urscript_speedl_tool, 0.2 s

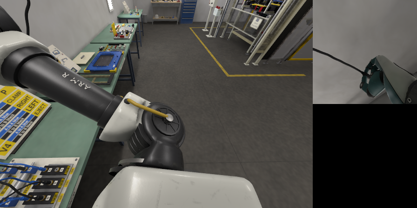R -384 -273 376, -43 -9 90, -88 -20 -44, 1, tips 18 36 106, 19 57 107, 7 45 63, -10 43 55, -22 42 50. Base. Head -85 49. Camera 680, 0 76 66, 100 0 0

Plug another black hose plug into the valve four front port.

speedl(in_tool([0.000, 0.000, 0.000, 0.00, 0.00, 0.00]), a=5)
rq_move(255)
set_thumb([0.000, 0.000, 0.000])
set_index([0.000, 0.000, 0.000])
set_middle([0.000, 0.000, 0.000])
set_ring([0.000, 0.000, 0.000])
set_little([0.000, 0.000, 0.000])
set_base([-0.001, -0.001, 0.00])
set_head([0.00, 0.00])
